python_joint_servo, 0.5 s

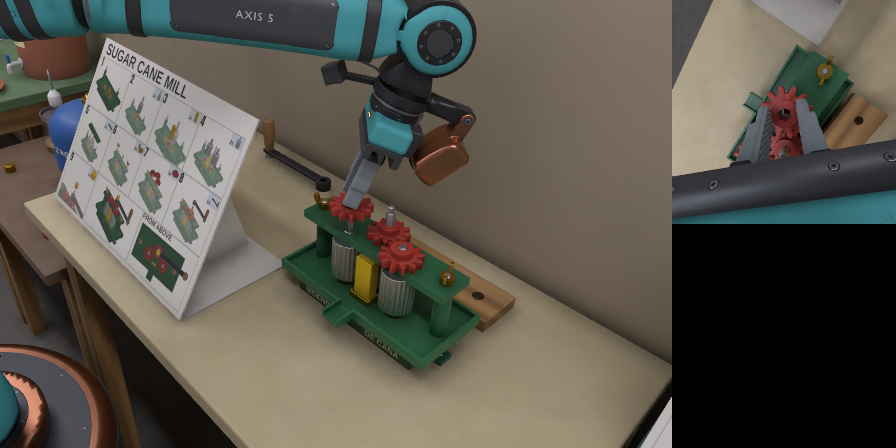R joints 35 13 83 -1 105 3, 594 -375 188, -30 18 -94, 61 80 -4, 27. Base. Camera 172 -875 591, 51 64 -57, 80 -60 4
arm.servo_j([0.607, 0.224, 1.445, -0.019, 1.824, 0.049])
arm.gripper.move(0.027)
base.move(0.000, 0.000, 0.000)

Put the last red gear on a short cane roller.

arm.servo_j([0.605, 0.227, 1.493, -0.015, 1.774, 0.060])
arm.gripper.move(0.000)
